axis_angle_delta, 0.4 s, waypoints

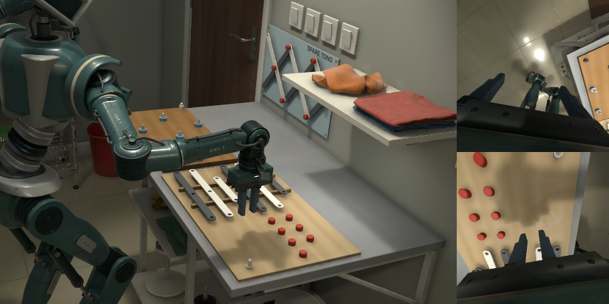R 178 -645 81, 0 0 -100, -96 28 0, 24. L 330 358 253, 0 0 -100, 42 -91 0, 110. Base. Camera -916 -1443 862, 71 57 -42, 65 -76 7

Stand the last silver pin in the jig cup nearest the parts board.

right position: -11.1 -10.3 -1.5; rotation: -0.03 0.03 -1.00 8.4
left position: 0.0 0.0 0.0
